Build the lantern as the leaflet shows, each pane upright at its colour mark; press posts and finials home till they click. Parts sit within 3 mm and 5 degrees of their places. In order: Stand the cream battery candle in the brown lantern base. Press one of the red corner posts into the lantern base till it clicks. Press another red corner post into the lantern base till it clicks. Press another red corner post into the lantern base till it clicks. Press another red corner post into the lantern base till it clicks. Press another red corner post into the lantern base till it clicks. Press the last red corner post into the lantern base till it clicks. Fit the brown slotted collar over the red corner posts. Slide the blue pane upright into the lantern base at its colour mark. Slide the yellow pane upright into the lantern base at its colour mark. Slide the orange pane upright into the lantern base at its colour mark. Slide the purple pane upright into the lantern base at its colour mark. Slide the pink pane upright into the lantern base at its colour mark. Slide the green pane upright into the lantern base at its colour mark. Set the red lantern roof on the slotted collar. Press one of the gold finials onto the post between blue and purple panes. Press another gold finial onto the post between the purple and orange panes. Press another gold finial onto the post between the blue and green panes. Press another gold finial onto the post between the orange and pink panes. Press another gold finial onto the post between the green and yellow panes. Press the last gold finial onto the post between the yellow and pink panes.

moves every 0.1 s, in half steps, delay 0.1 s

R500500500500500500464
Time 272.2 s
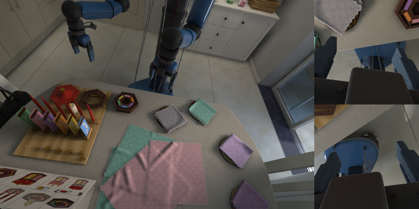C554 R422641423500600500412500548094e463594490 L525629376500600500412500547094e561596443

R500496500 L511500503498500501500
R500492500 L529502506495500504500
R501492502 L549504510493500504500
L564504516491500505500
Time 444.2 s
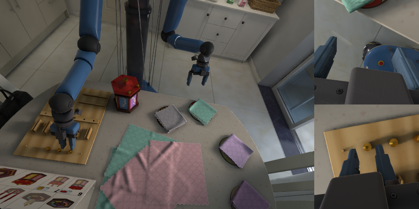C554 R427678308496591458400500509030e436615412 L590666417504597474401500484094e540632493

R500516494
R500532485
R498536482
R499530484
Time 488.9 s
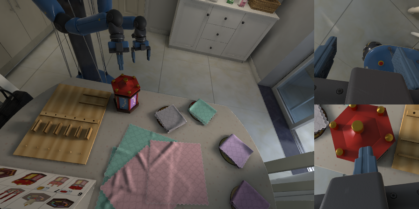C554 R473630398519577439404501471003e392617455 L499666460511597476408500460094e432632521

R450432533501500502540
R458446526501502502540
R470464518500502500531
R484482509
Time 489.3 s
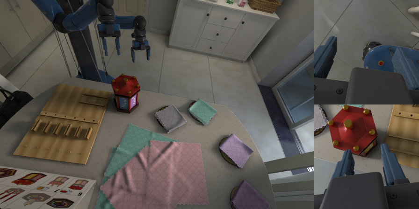C554 R464617404518577439404500471054e390618457 L499666460511597476408500460094e432632521

R495494504
hold
hold
hold
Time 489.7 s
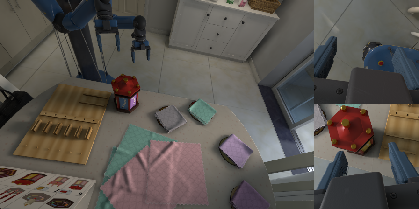C554 R462615405518577439404501472070e390618457 L499666460511597476408500460094e432632521

hold
hold
hold
hold
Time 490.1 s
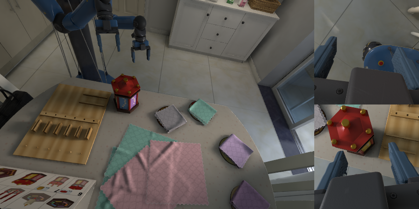C554 R462615405518577439404500472070e390618457 L499666460511597476408500460094e432632521

hold
hold
hold
hold
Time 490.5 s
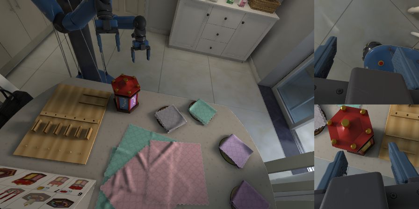C554 R462615405518577439404501472070e390618457 L499666460511597476408500460094e432632521

done
